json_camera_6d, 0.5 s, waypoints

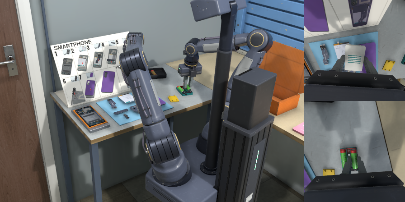R 184 -83 1762, -6 79 61, 94 -15 29, 17. L -78 -82 1654, -1 88 48, 94 -15 30, 57. Base. Camera 808, 1 -88 -48
{"right": {"position": [0.184, -0.083, 1.762], "rotation": [-0.324, -0.591, 0.738, 0.944, -0.150, 0.295], "gripper": 0.017}, "left": {"position": [-0.078, -0.082, 1.654], "rotation": [-0.333, -0.457, 0.825, 0.943, -0.149, 0.298], "gripper": 0.057}, "base": [0.000, 0.000, 0.000]}

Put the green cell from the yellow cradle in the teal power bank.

{"right": {"position": [0.184, -0.074, 1.766], "rotation": [-0.331, -0.473, 0.817, 0.943, -0.144, 0.298], "gripper": 0.007}, "left": {"position": [-0.078, -0.082, 1.654], "rotation": [-0.333, -0.456, 0.825, 0.943, -0.150, 0.298], "gripper": 0.047}, "base": [0.000, 0.000, 0.000]}
